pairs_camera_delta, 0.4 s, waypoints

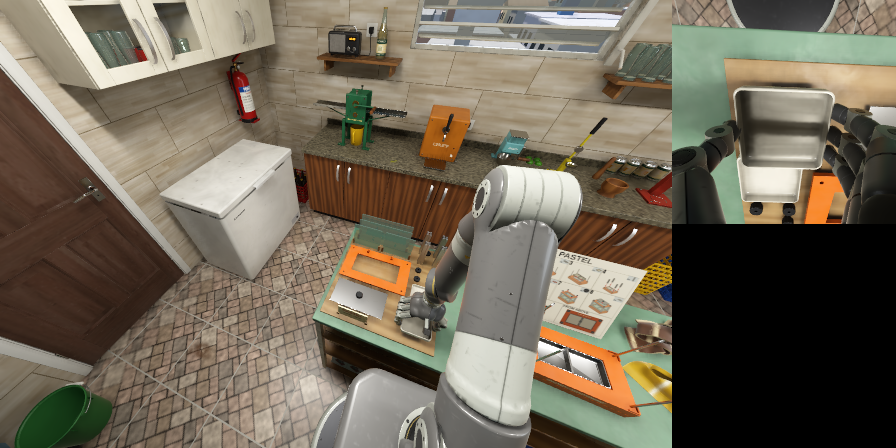R 312 370 858, 0 69 72, -93 -28 26, 106, tips 0 -66 176, 30 62 178, 0 63 178, -30 63 178. Base. Camera 934, 0 -70 -72

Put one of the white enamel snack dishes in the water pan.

position x=+125 y=-44 z=-89 rotation rx=+0.0 ry=+0.4 rz=+0.7 grip=-15 thumb thumb_x=+0 thumb_y=+29 thumb_z=-1 index index_x=+0 index_y=-17 index_z=+0 middle middle_x=+0 middle_y=-17 middle_z=+0 ring ring_x=+0 ring_y=-15 ring_z=+0 | base forward=+0 left=+0 turn_left=+0.0
